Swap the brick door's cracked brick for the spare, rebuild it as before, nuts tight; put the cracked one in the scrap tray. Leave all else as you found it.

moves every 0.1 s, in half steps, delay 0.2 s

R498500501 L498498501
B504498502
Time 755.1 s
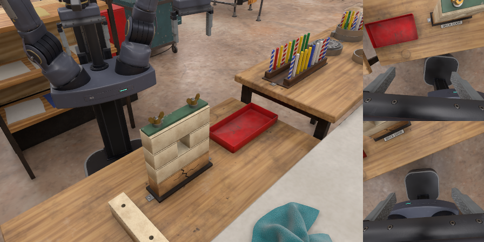C537 R426578449500600500409500459110e355512483 L507579470500600500409500459110e481515544

B515494507
L497500499 B530489514
B543485520
B552482524
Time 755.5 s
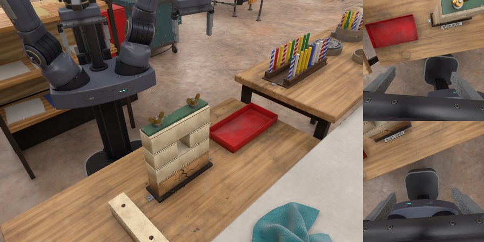C537 R427577445500600499409500458110e357512476 L509579467500600500409500458110e482515539

B556480526
B554480526
B549482524
B539486519
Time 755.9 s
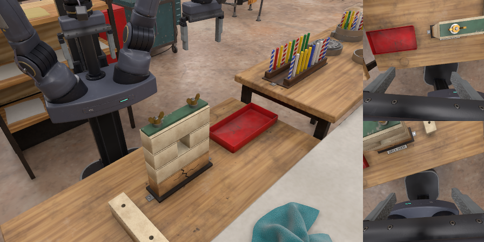C537 R437578422500600500413500451110e363512450 L516579451500600500413500451110e484515522

B525491512
R498496510
hold
hold
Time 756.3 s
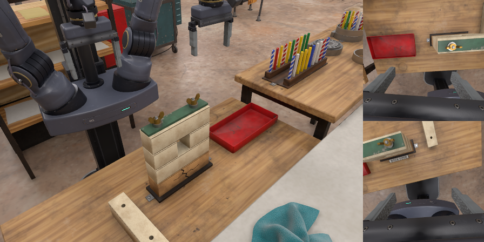C537 R442578411500600500415500448110e367512436 L520579443500600500415500448110e485515514

hold
hold
hold
hold
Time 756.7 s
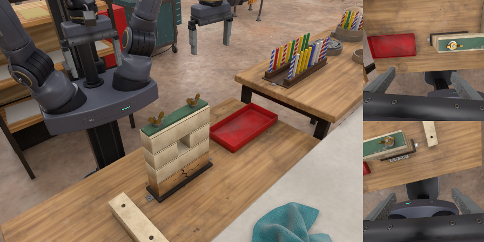C537 R442578412500600500415500448110e368512437 L520579444500600500415500448110e485515513

R499498503500500500460 L496498502500500500460
R500500500500496500500 L496500500500504500500
R504504498500490500500 L494504496500510500500
R510508498500480500500 L490508493500520500500
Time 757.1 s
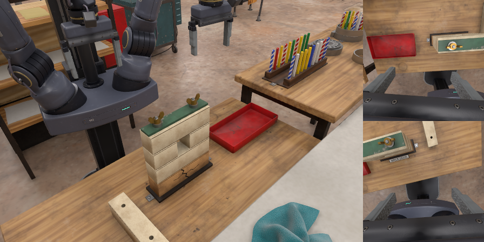C537 R442578412500600500415500447110e368512436 L520579443500600500414500449110e485515513

R518510496500472500500 L487512491500526500500
R522512495500466500500 L485514487500532500500
R523514492499464498500 L484514485500536500500
R523514492499462498500 L482516484500540500500
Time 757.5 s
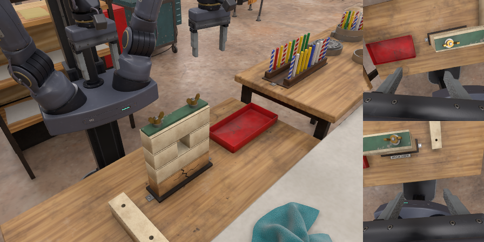C537 R446580411499600500426500432070e372513435 L518582441500600500407500464070e486516512

R524514494500462500500 L480516485500538500500
R524514494500462500500 L483516486499538498500
R524516494500460500500 L483516486499538498500
R524516494499460498500 L482516484500538500500
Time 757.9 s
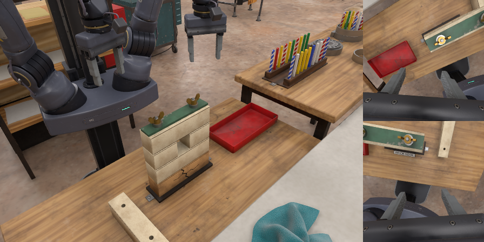C537 R451583409500600500448500415070e377514432 L515585438500600501400500492070e486516510

R524514494499462498500 L482516484498538501500
R524514494500462500500 L483516486498538501500
R525514493500460500500 L483516486500538500500
R524514494500462500500 L482516484500538500500
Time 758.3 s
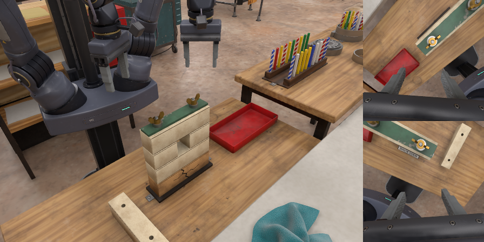C537 R456587408500600500474500403070e382516429 L511589434500600500402500520070e487516508

R524514494500462500500 L482516484500538500500
R524514494499462498500 L483516486500538500500
R524516494499460498500 L483516486500538500500
R523514492500460500500 L483516486500538500500
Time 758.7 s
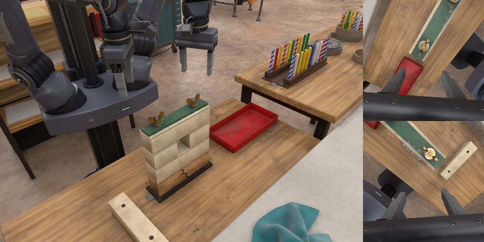C537 R462590406500600500502500400070e387519426 L508593431500600500411500546070e489517505

R524514494500462500500 L482516484500538500500
R525514493500462500500 L483514486500536500500
R524516494500462500500 L483512488500530500500
R524514494500460500500 L488508492500522500500
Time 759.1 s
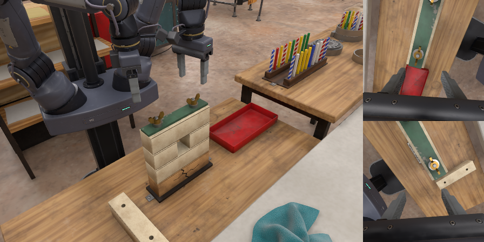C537 R467593404500600500530500405070e392522422 L505596428500600501427500568070e490518502

R524514494499462498500 L491506495500514500500
R522514495499464498500
R519512494500468500500
R514508496500476500500
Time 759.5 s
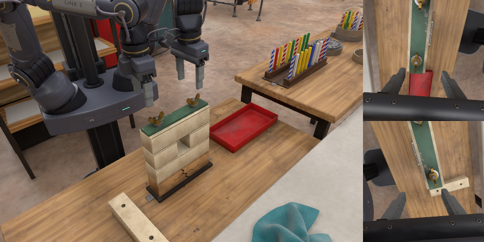C537 R473597403500600500555500416070e397525419 L503598426500600501435499576070e491519501

R508504499500486500500
R503500501499494498500
hold
hold
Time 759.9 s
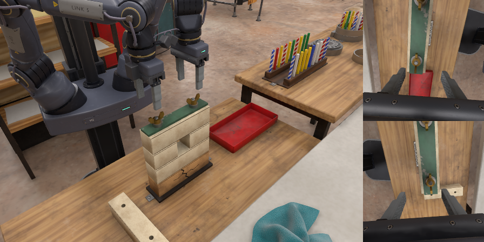C537 R475598402500600500565500424070e399527418 L503598426500600501435499576070e491519501

hold
hold
hold
R495498502 L496498502
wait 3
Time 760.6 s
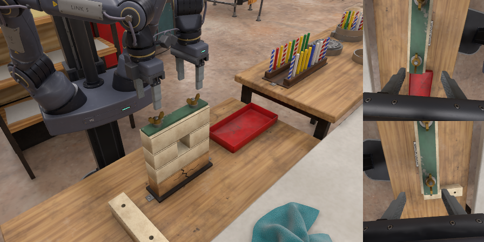C537 R475598402500600500565500424070e398527418 L503598426500600501435499576070e490519501

R500506500 L497506499499502498500
R503518501 L497518497
R505536502 L496534495
R508548503 L498546495498500501500
R505550502 L498548496
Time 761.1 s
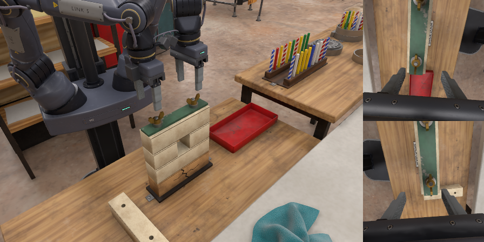C537 R475600402500600500565500424070e400528417 L503600426501600500436500577070e491519499

R502540504 L499540503
R508524518 L506522517
R513508534 L515506533
R510498546 L510498546
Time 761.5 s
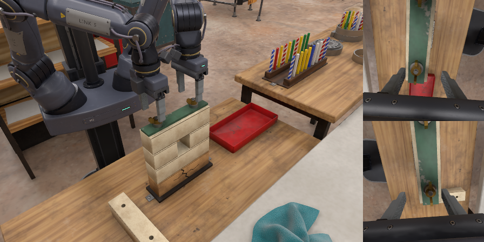C537 R477610403500600500564500424070e403530416 L503610426500600500436500577070e492520498

R494496549 L494498549
R470498540 L469498538
R449498528502498499500 L449498528
R436498500 L436498498
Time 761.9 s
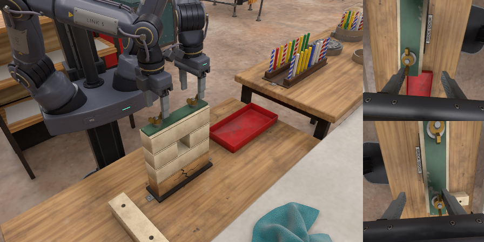C537 R478610411500600499564500423070e402527420 L504610434500600499436501577071e490518505

R438498469 L436498470
R459498444 L459498444
R486500434 L486498436
R522500446 L522498446
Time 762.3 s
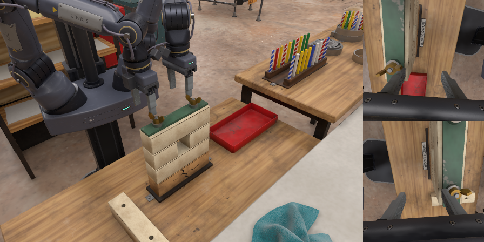C537 R467610410501600500565500424070e393524418 L493610432500600500435501576070e489518502

R547500468 L547500468
R560498501 L562500501
R560498530 L561498532
R541498556 L543498555
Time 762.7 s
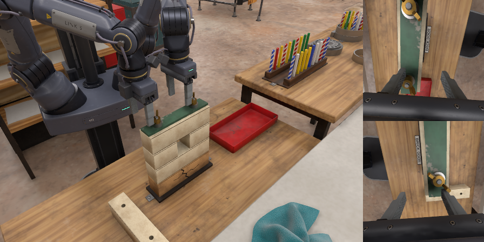C537 R472610400500600501565501424070e400529415 L498610423500600500436500577070e492521495

R517498567 L517498567
R481498559 L480498557
R455498540 L452498539
R436498509 L435498507
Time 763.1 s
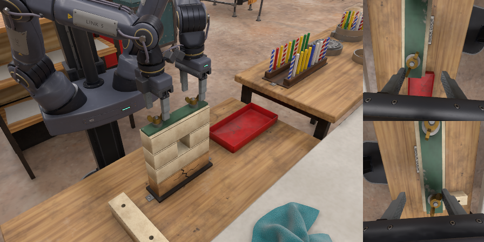C537 R479610410500600500565500424070e403528419 L506610433500600499436501577070e491518505

R433498478 L434498480
R449498451 L450500452
R474500437 L472500438
R508500439 L508498439
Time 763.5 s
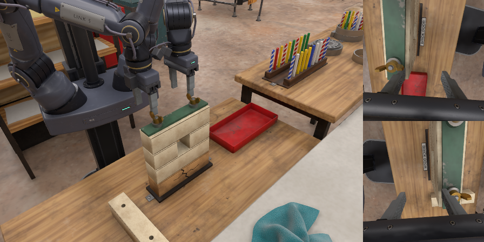C537 R468610411501600500565500424070e393524419 L494610434500600500435501576070e489518503

R537500457 L537498457
R558498487 L558498487
R565498517 L565500517
R550498548 L551498545
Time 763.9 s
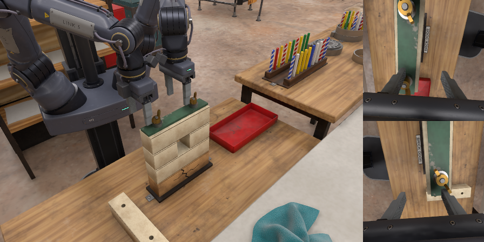C537 R470610400500600501565501424069e399529415 L497610423500600500436500576070e492521495

R529498564 L531498563
R496498563 L494498564
R465498549 L463498550
R441498520 L441498520
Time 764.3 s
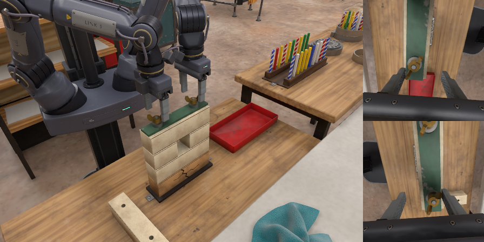C537 R479610409500600500565500424070e404529419 L506610432500600499436501577070e491519504

R433498493 L432498491
R441500461 L441498461
R460500441 L461500443
R493500437 L494500439
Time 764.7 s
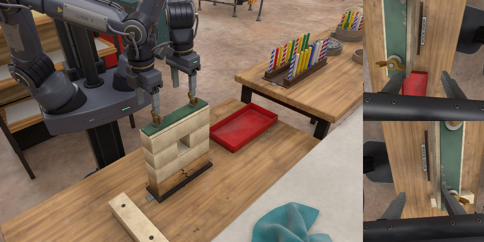C537 R469610412501600500565500424070e394524419 L495610435500600499435501576070e489518504

R525498449 L525500449
R550498475 L550498475
R561500503 L563498502
R558498535 L560498534
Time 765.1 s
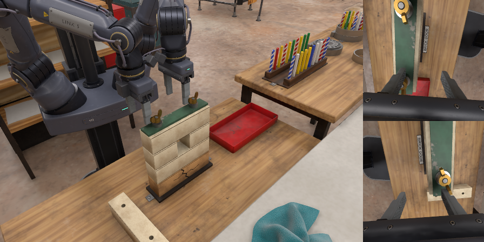C537 R469610401500600501565500424069e397528415 L495610423500600500436500576070e492520495

R541498556 L541498556
R509498564 L507498565
R479500560500500500500 L478498558
R449498532 L449498534
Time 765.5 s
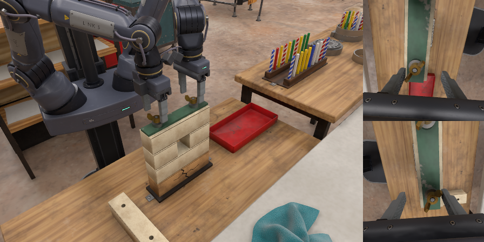C537 R479610407500600500565500424070e404529419 L506610430500600499436500577070e492519503

R433498508 L435498507
R435498472 L435498472
R451498450 L451498450
R480500437 L480498437
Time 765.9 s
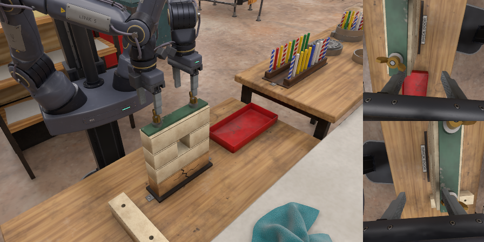C537 R470610413500600500565500424070e395524419 L497610436500600499435501576070e489517505

R510500440 L510500440
R542500461 L543500463
R558498487 L559500489
R559498524 L559498524
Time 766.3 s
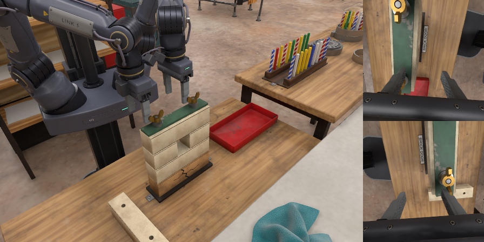C537 R468610401500600501565501424069e396527416 L494610424500600500436500576070e492520495

R548498548 L548498548
R523498560 L523498560
R498498554 L498498554
R488490532 L488490532
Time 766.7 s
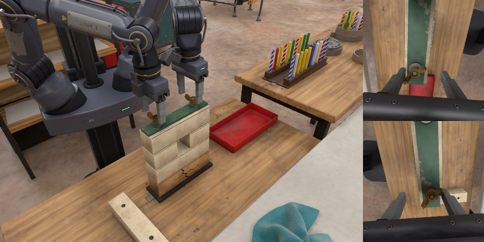C537 R479610406500600500565501424070e404530418 L505610429500600500436500577070e492519501

R494480511 L494480511
R504468498 L501468497
R505460496 L504458494
R503462497 L503462497
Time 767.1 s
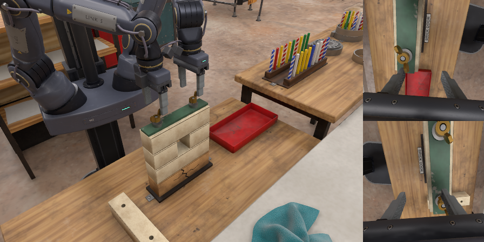C537 R478608411500600500565500424070e403528420 L505607434500600499436501577070e491518506

R501474497 L501472497
R500486500
hold
hold
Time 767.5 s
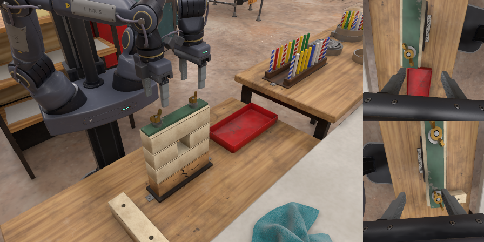C537 R479601411500600500565500424070e403527420 L506601433500600499436501577070e490518507

hold
R491498489503500497520 L503498503497500503520
R480498476506500493500 L513496505494500507500
R464496455511500486500 L528496509489500514500
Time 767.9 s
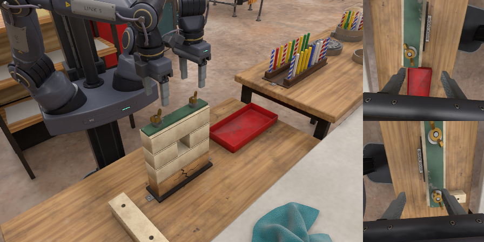C537 R479601410501600501565500424070e402527420 L506601433499600499436500577070e490518507

R452496438517500479500 L540496510481500522500
R444498424521502473500 L547502512477500526500
R442504421524502471500 L546510510476500529500
R456522437526500471500 L533530505474500529500
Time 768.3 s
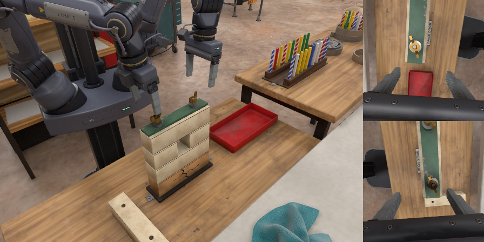C537 R470601398514598512565500424090e388526413 L514601435485598487436500577090e492518510

R472546458525500469500 L519550498474498529500
R493576484525500469500 L501576493475500531500
R508594503525500469500 L489594485474500529500
R518604511526500471500 L483602481474500529500
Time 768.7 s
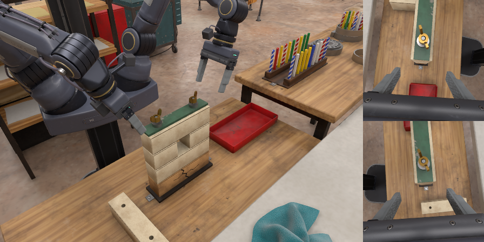C537 R464610388535589529564500424090e376532403 L518611435464589471436500576090e500523510

R520608515528500470500 L481606482474500529500
R521606517526500471500 L479602483476500529500
R518598516523500472500 L480594485477500526500
R519586518518500477500 L479580483482500519500
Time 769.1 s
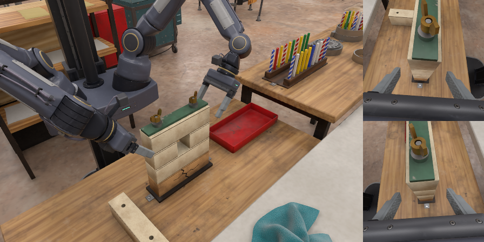C537 R469632391552573545565500424090e374549388 L515632431447573456436499577090e516537506

R519566518511500486500 L479562483488500512500
R520550520506500493500 L477550482
R521546521 L477546482
R517536519 L477534484
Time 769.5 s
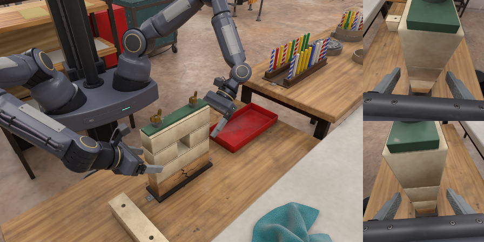C537 R473647394560562551565500424090e374567379 L511647427440562450436500577090e526551504

R514528516 L482526489
R506514508 L490512493
R502504504
L498498501
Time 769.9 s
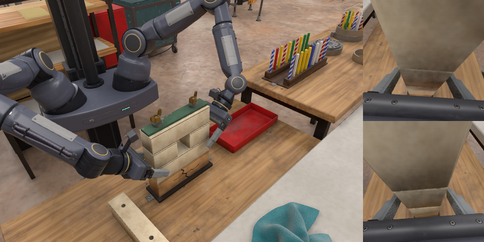C537 R476653397560561551565500424090e378572378 L508653424440562450436500577090e528556501

hold
R498498501500500500480 L499498503500500500480
hold
L500498500
hold
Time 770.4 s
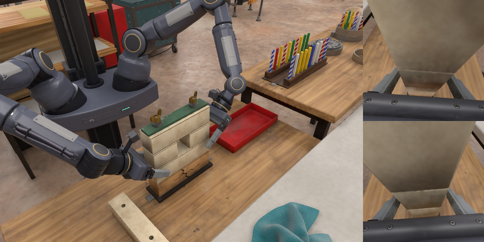C537 R476653397560561551565500424090e378572378 L508653424440562450436500577085e528555501

hold
hold
R498498501500500500460 L498498501500500500460
R498498501500500500460 L498498501500500500460
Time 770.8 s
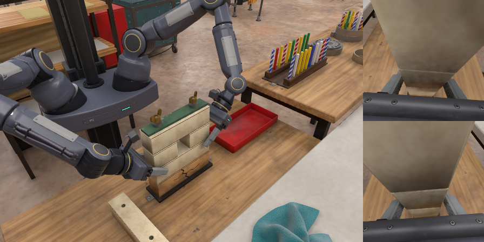C537 R476653397560561551565500424070e378572378 L508653424440562450436500577070e528556501

R498498501499500498460 L498498501500500500460
R498498501499500498490 L498498501500500500490
R498498501499500498490 L498498501500500500490
R498492501499500498490 L498492501500500500490
R498486501 L496486502
R498480501 L496480502
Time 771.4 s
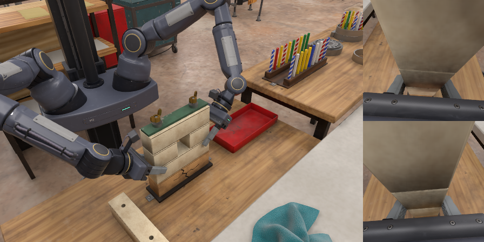C537 R476653397560561551565500424057e378572378 L508653424440562450436500577057e528555501

R496474502 L497474503
R497478503
R496482500 L499482503
hold
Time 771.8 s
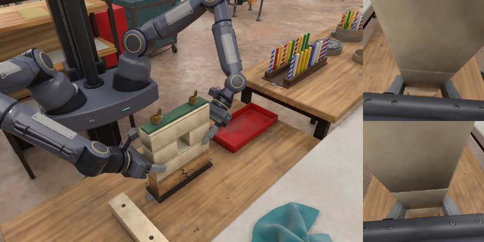C537 R476651398560561551565500424057e377570379 L508650424440562450436500577057e527553502

hold
hold
hold
R497484499 L499486503
R496474500 L499474503
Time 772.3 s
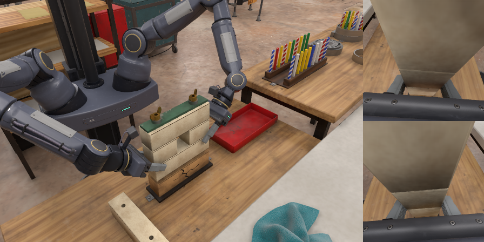C537 R476650397560561551565500424057e377569379 L508650424440562450436500577057e527553502

R496456502 L499456503
R496442500 L497442503
R497422499 L499422503
R497406499 L499406503
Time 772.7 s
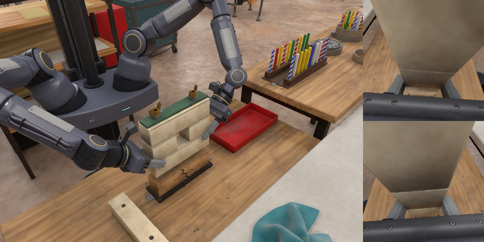C537 R476644398560561551565500424057e376565380 L508643424440562450436500577057e524548503

R496394500 L499394503
R496390500 L498390501
R496388500 L498388501
R497388499e492444535 L498388501
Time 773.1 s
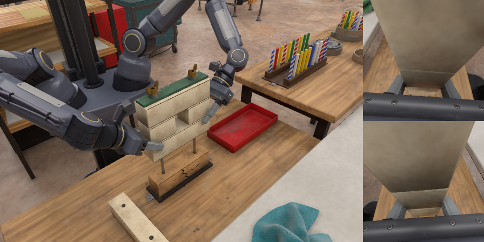C537 R476624398560561551565500424057e373552386 L508624424440562450436500577057e516536508

R497390499e494448536 L499390503
R497394499 L499394503
R496408500 L499408503
R494420501 L497420503
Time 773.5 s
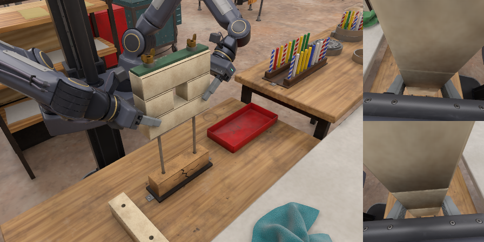C537 R476603398560561551565500424057e371542393 L508603424440562450436500577057e506528512

R482440515 L486440517
R471450528 L473450532
R456468548 L457468550
R444488561 L447488563
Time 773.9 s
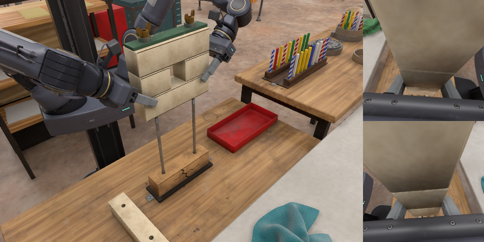C537 R474590400560561551565500424057e367535398 L505590427440562450436500577057e499522517

R437506568 L438506572
R434518572 L435518575
R441538564 L443538568
R456558548 L457558550
